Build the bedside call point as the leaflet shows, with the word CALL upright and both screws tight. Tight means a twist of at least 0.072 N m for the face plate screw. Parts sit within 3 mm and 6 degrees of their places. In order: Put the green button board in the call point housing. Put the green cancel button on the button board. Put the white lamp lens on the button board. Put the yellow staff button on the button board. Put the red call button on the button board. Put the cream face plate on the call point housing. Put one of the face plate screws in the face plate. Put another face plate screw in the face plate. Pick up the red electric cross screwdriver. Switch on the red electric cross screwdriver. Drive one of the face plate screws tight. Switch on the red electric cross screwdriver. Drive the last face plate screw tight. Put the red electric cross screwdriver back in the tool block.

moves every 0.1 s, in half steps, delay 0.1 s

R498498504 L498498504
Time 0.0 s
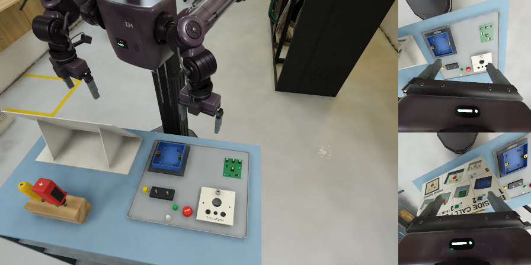C551 R401628397500600500589500454110e371543473 L501635367500600500589500454110e531555436

B500501504
B500505515
B499510531
B499514545
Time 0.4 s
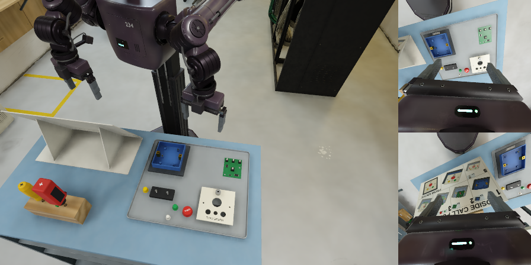C551 R406628395501600500591500458110e375543469 L509635369500600500591500458110e536555439

B499518556
L505500503 B499521564
B498522568
B498522570
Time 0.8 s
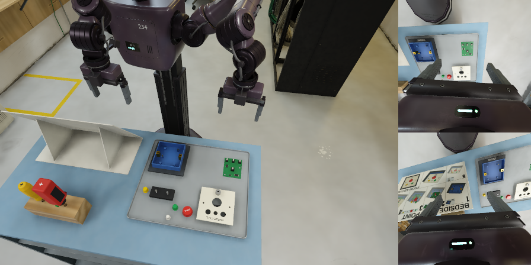C551 R441628386500600500598500479110e390543454 L547636383500600501598500479110e554555456

B498521567
B498519562
B498516553
B499513541
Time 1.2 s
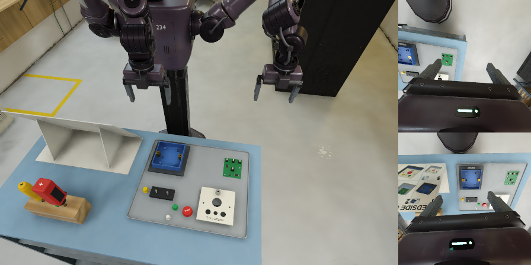C551 R467628386500600500600500495110e408543442 L571635400500600500600500495110e569555476

B499509527
B500504513
B501502509
B503505518
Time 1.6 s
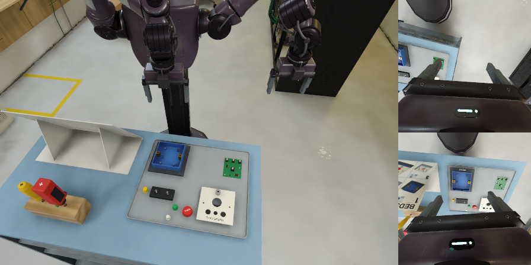C551 R475628386500600500600500501110e414543439 L579635407500600500600500501110e572555482

R500500503 B505509533
B508513547
B509517558
B510520566
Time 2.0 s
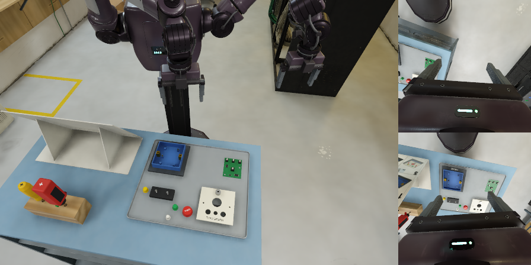C551 R496628386500600500599500515110e428543430 L595635420500600500599500515110e579555494

B510521569
B510521569
B509519566
B508517559
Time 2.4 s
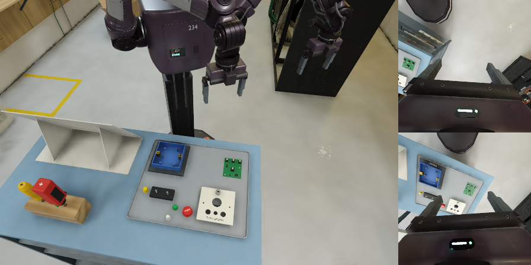C551 R528628392500600500594500535110e451543421 L618636446499600500594500535110e586555515

B507514548
B506510535
B503505520
hold
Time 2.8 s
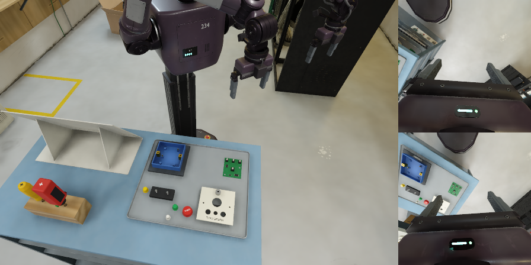C551 R544628398500600500589500546110e465543418 L628636462499600500589501546110e588555527

hold
hold
hold
hold
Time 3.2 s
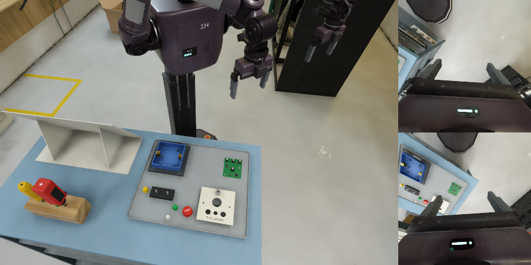C551 R543628398500600500589500545110e465543418 L626635462500600500589500545110e588555526

hold
hold
hold
hold
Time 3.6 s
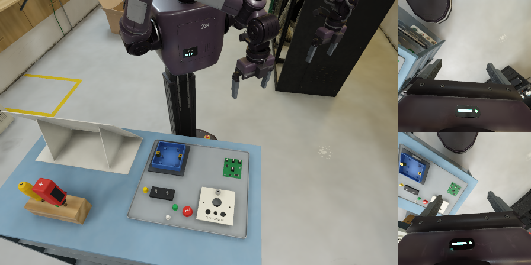C551 R544628398500600500589500545110e465543418 L627636462500600500589500546110e588555526

hold
R493530487500528500460
R490560471500558500460
R488578462500572500460
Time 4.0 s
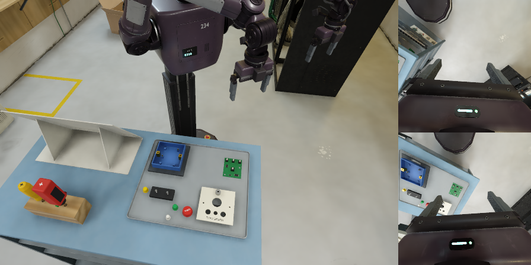C551 R543635395500600500597500525106e466546413 L627635462500600500589500546110e588555526

R486584460500578500460
R486584460500580498460
R486582462498580498460
R486584462498580500460
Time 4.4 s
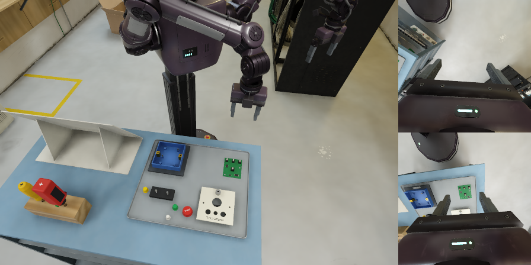C551 R540654386500600500594500465070e467558400 L627635462500600500589500545110e588555527

R486584460500580500500
R486584460500580498500
R485584458498580498500
R486584460498580500500
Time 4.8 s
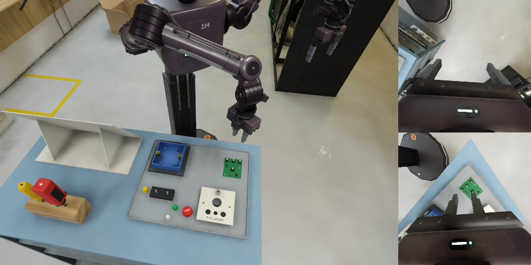C551 R538673376500600500556500417030e469572389 L627635462500600500589500545110e588555527

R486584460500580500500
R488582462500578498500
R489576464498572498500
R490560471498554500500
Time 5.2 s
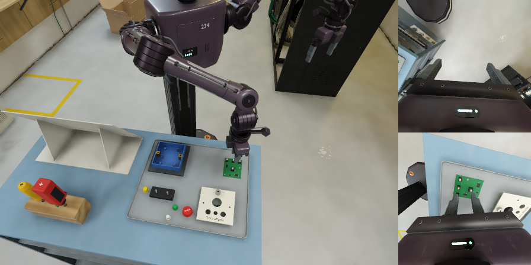C551 R536693367500600500495500400030e470588383 L627635462500600500589500545110e588555527

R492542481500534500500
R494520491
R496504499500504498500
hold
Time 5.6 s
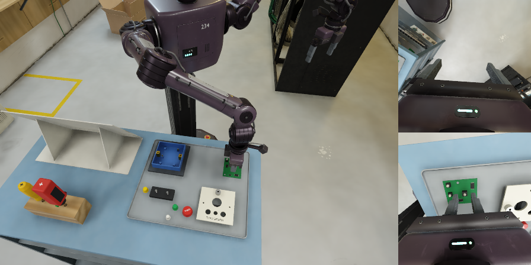C551 R535698365500600500484500401030e470593382 L627635462500600500589500545110e588555527

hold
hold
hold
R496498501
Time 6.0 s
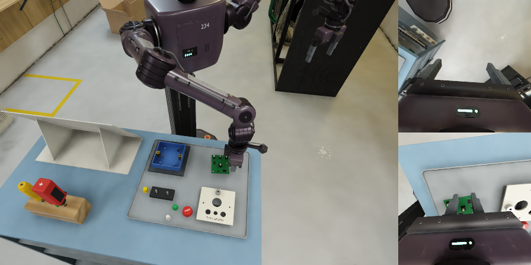C551 R535698365500600500484500401030e470593382 L627635462500600500589500545110e588555527

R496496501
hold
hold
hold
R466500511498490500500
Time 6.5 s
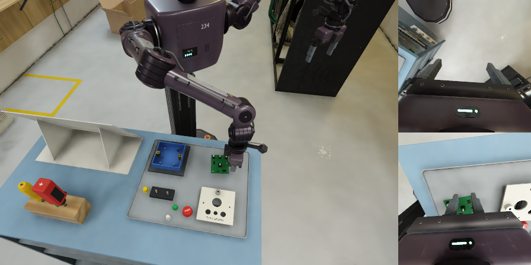C551 R535697365500600500484500401030e470592382 L627635462500600500589500545110e588555527

R437500521498482500500
R436498519500484500500
R450498516500488500500
R471500510
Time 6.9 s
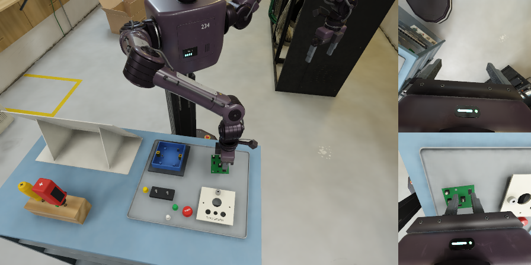C551 R524697368500600500494500400030e459589379 L627635462500600500589500545110e588555527

R491500504
hold
hold
R496514503502500500500
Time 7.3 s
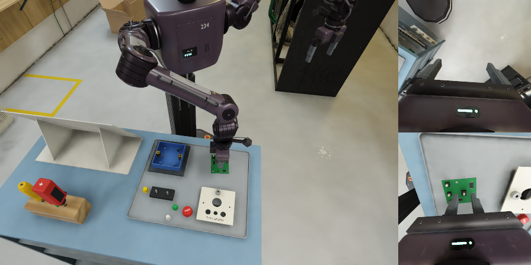C551 R522697369500600499496499400030e458589379 L627636462499600500589500546110e588555527

R497526505
R496526503
R498520502500500500470
R498512502
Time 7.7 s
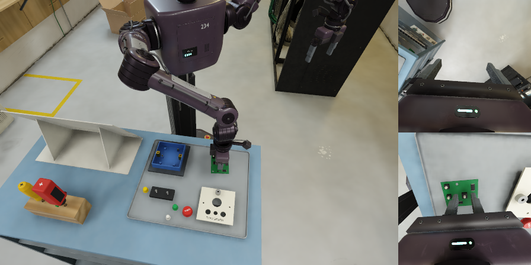C551 R522702369500600500496500400030e460592378 L627635462500600500589500545110e588555527

R498504500
hold
hold
hold
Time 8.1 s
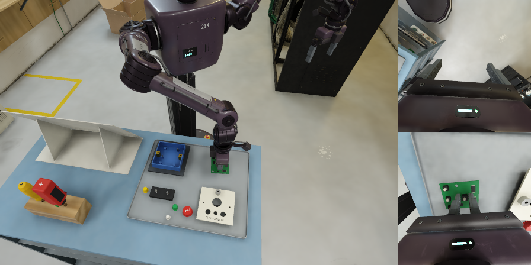C551 R522704369500600500496500400013e460593378 L627635462500600500589500545110e588555527

hold
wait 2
R498466500
R494440501500506500500
R479446506500534500500e476472501
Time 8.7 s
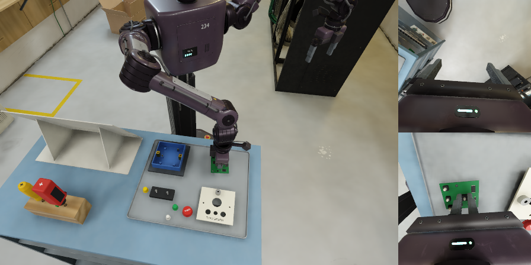C551 R522699369500600500495500400013e458589379 L627635462500600500589500545110e588555527

R463468509500564500500
R457476509500578500500
R455480509500582500500
R455482511500580500500
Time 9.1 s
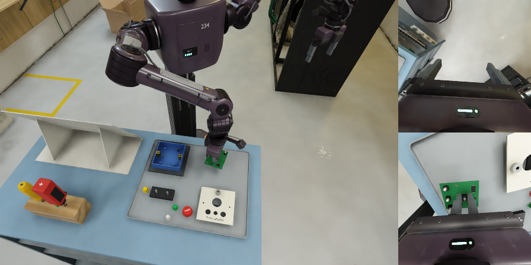C551 R515692371500600500449500414013e447588377 L627635462500600500589500545110e588555527

R453482511500580500500
R453484511500580500500e455504499
R453488511500580500500
R453490510500580500500
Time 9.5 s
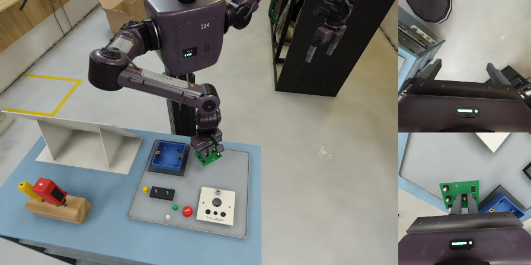C551 R505688373501600500409500459013e435589376 L627635462500600500589500545110e588555527

R451494510500580502500
R451496510500580502500
R451498512500580500500e456508507
R451498512500580500500e457492511
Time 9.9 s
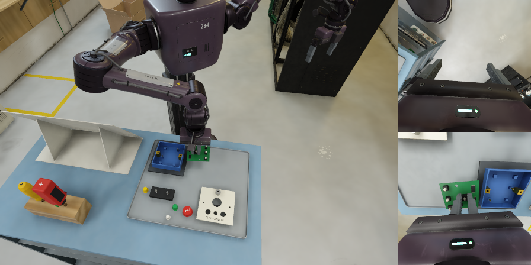C551 R495687375500600500402500520013e424592377 L627635462500600500589500545110e588555527

R451498512500580500500e460490512
R451498512500580500500e460502512
R451500512500580500500e458510513
R451502510500580500500
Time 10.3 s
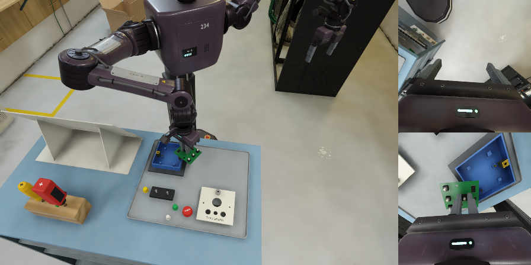C551 R484687377500600500432500573013e414592380 L627635462500600500589500545110e588555527

R451504510500580500500
R453506511500580500500
R455510511500576500500
R461518510500564500500e468514515
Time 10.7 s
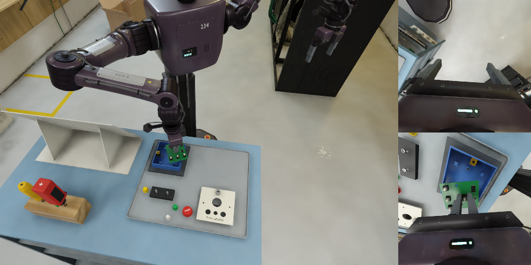C551 R474688379500600500486500599013e403597384 L627635462500600500589500545110e588555526

R471522508500548500500e482510510
R484516503500526500500
hold
hold
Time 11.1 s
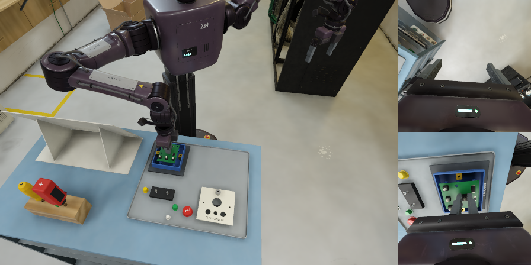C551 R469692380500600500516500599013e400598386 L627635462500600500589500545110e588555526

R498498502
R498500502
R498512502
R498524502
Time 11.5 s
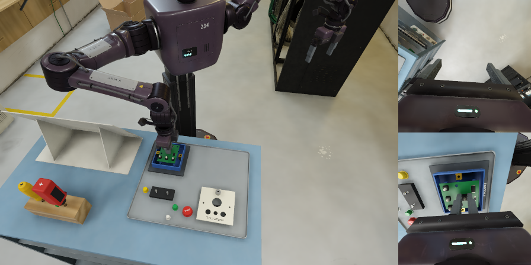C551 R469693380500600500516500599013e401598386 L627635462500600500589500545110e588555526

R498524502
R498520502500500500511
R498512502
hold
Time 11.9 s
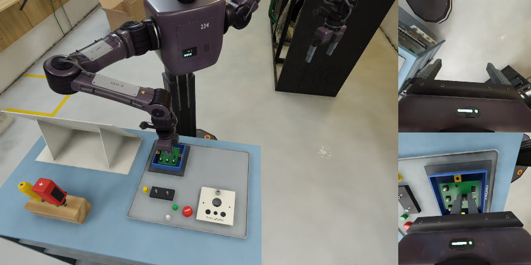C551 R470698380500600500516500599013e402600385 L627635462500600500589500545110e588555526

hold
hold
hold
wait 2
R498476500
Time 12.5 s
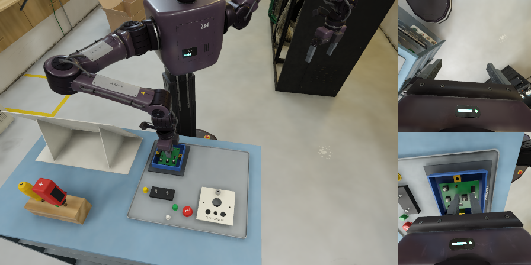C551 R469698380500600500516500599024e402600385 L627635462500600500589500545110e588555526

R499454494500500498510
R505460462
R510474427500502500500e524480489
R514484405
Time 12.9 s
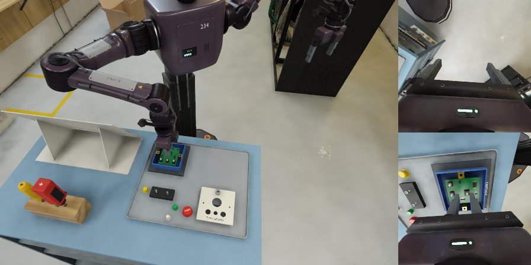C551 R470690375501600500516500599029e402597385 L627635462500600500589500545110e588555526

R516488397
R516492397
R514494399498502500500
R515500401
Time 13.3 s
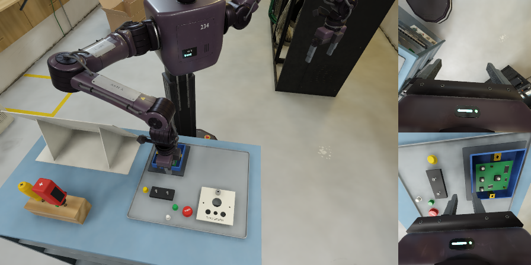C551 R474688351500600500517500599034e412595380 L627635462500600500589500545110e588555526

R515508401e571500476
R513526412500500500500e575510477
R512540426e570520482
R506544450
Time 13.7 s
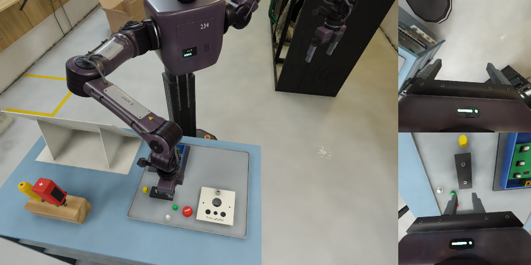C551 R478692331500600501518499598034e427598376 L627635462500600500589500545110e588555527

R502534471498502498500
R498518490
R498506498
hold
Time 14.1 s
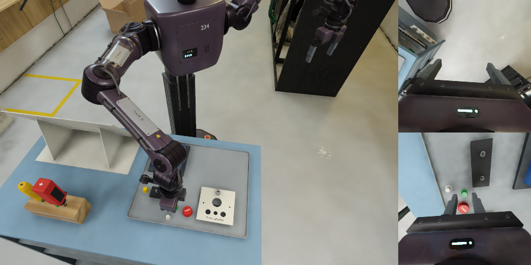C551 R479698325500600500518500598034e431601375 L627635462500600500589500545110e588555527

hold
hold
R498498502
R498504502
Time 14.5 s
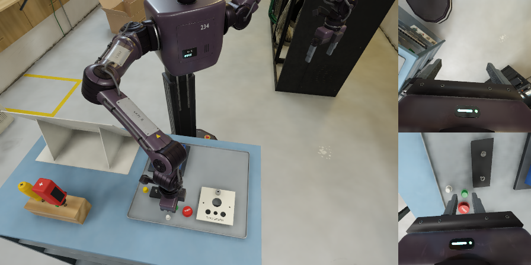C551 R479699325500600500518500598034e431601375 L627635462500600500589500545110e588555527

R496514503500500502500
R496520503
R498518500
R498512500500500500466
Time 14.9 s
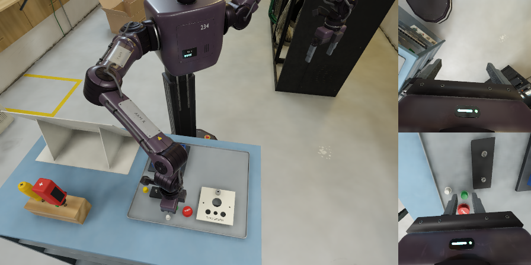C551 R479702325499600500518500598034e432603375 L627635462500600500589500545110e588555527

R498506502
hold
hold
hold
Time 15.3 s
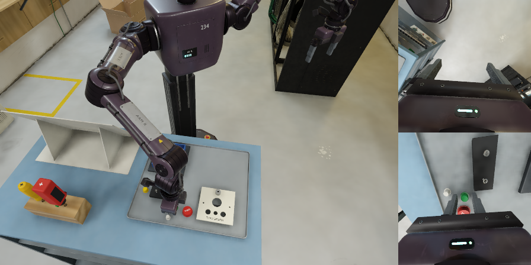C551 R479703325499600500518500598028e432603375 L627635462500600500589500545110e588555527

hold
hold
hold
hold
R498468502
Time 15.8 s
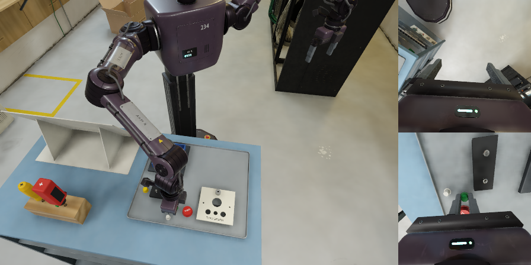C551 R479703325499600500518500598017e433603375 L627635462500600500589500545110e588555527

R497438507500496498500
R493436536500476498500
R490448569500456500500
R489458588500446500500e448464517
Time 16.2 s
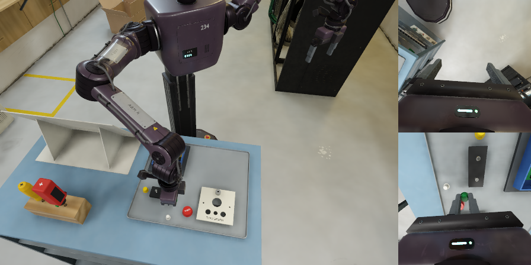C551 R478691332500600499501501600017e423596377 L627635462500600500589500545110e588555527

R489468598500442500500
R488482602502440502500
R490494602502440502500
R491500596502444500500
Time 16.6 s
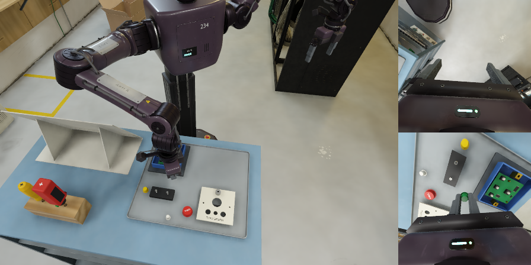C551 R476686354500600500456500590017e412592381 L627635462500600500589500545110e588555527

R491506587502450500500e476498511
R493512567500464500500e489498506
R494516542500478500500e496504501
R496512521e500506498
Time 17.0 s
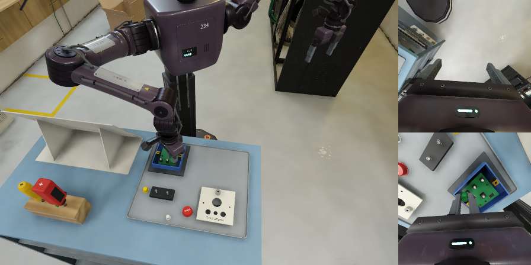C551 R474689369500600500433500574017e408592383 L627635462500600500589500545110e588555526

Re502502498
R498500500500500500500
hold
R498500502
R498510502
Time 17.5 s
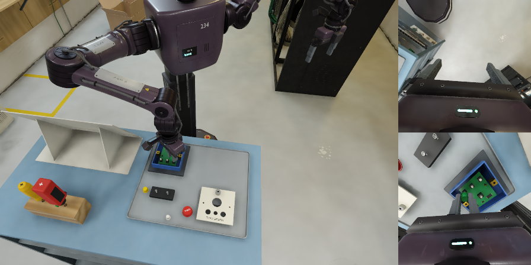C551 R474690369500600500432500573017e408592383 L627635462500600500589500545110e588555527

R498520500
R498524500
R498520500500500498510
R498510500500500498508
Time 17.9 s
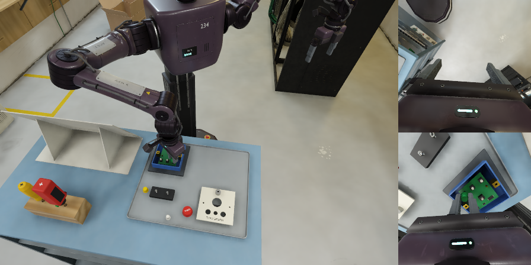C551 R474694369500600500432500573017e408594382 L627635462500600500589500545110e588555527

hold
hold
hold
hold
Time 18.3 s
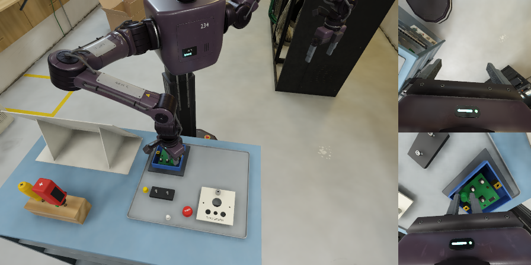C551 R474695369500600500432500573025e408594382 L627635462500600500589500545110e588555527

hold
hold
R498476502
R497456496500496500504
R497466464500484500500e508482500
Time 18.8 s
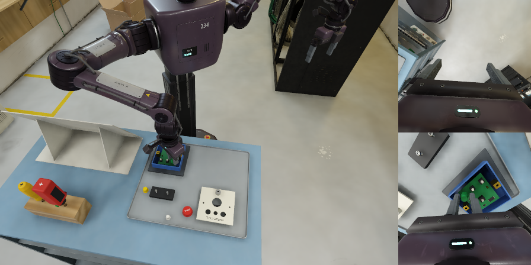C551 R475691369501600500432500573025e407593383 L627635462500600500589500545110e588555527

R496488427500472500500e525484493
R495498405500466500500
R496498399500464500500
R496498401500462500500
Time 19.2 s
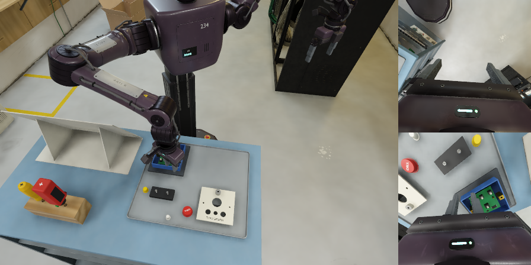C551 R474689353500600500418500557029e413590381 L627635462500600500589500545110e588555526

R495498403498460500500
R495502403498462500500
R495508403498462500500e563522479
R495526415498464500500e563540479
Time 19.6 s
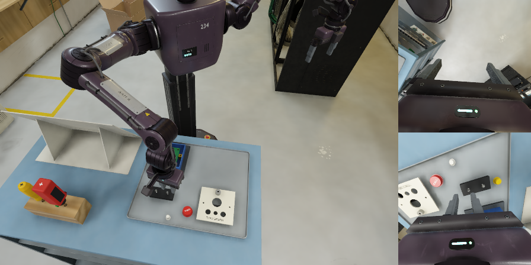C551 R473689327500600500404500526029e425592377 L627635462500600500589500545110e588555527

R496540431500468500500e562544483
R497542454500476498500
R497534474498486498500
R498516490
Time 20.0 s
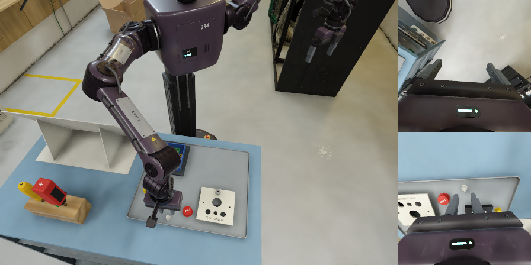C551 R473697316500600501400500509029e435600375 L627635462500600500589500545110e588555527

R498504500
hold
R496500503500500500500
hold
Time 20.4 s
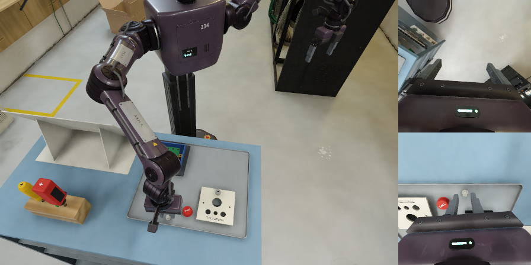C551 R473699316500600500400500508029e435600375 L627635462500600500589500545110e588555527

R498500500
R496510503
R496520503
R496520503
